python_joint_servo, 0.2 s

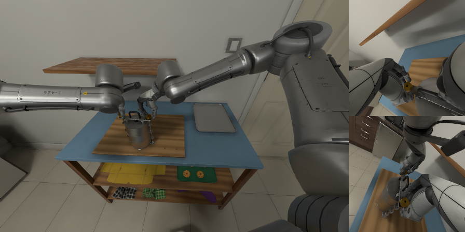R joints 107 55 -98 122 74 -40 51, 595 -10 211, 0 0 -100, 65 76 0, 27, tips 15 29 134, 26 72 136, 7 72 135, -11 44 70. L joints 95 53 -83 121 65 -93 114, 638 119 211, 0 -1 -100, -90 -43 0, 27, tips 15 -29 134, 26 -72 135, 7 -73 135, -11 -44 70. Torso joints 641. Base. Head -14 38. Camera 141 -22 552, 76 -19 -62, -24 -97 0
right.servo_j([1.859, 0.966, -1.709, 2.129, 1.290, -0.695, 0.891])
right.gripper.move(0.027)
right.move_thumb(0.015, 0.029, 0.134)
right.move_index(0.026, 0.072, 0.136)
right.move_middle(0.007, 0.072, 0.135)
right.move_ring(-0.011, 0.044, 0.070)
left.servo_j([1.654, 0.929, -1.455, 2.115, 1.138, -1.626, 1.992])
left.gripper.move(0.027)
left.move_thumb(0.015, -0.029, 0.134)
left.move_index(0.026, -0.072, 0.135)
left.move_middle(0.007, -0.073, 0.135)
left.move_ring(-0.011, -0.044, 0.070)
torso.move(0.641)
base.move(0.000, 0.000, 0.000)
head.move(-0.241, 0.662)

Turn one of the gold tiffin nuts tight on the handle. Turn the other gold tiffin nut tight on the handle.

right.servo_j([1.858, 0.965, -1.708, 2.128, 1.292, -0.694, 0.889])
right.move_thumb(0.015, 0.029, 0.135)
right.move_index(0.025, 0.072, 0.136)
right.move_ring(-0.010, 0.043, 0.071)
left.servo_j([1.656, 0.926, -1.457, 2.114, 1.137, -1.633, 1.991])
left.gripper.move(0.026)
left.move_thumb(0.015, -0.028, 0.134)
left.move_middle(0.007, -0.072, 0.135)
left.move_ring(-0.011, -0.043, 0.070)
base.move(0.000, 0.000, -0.001)
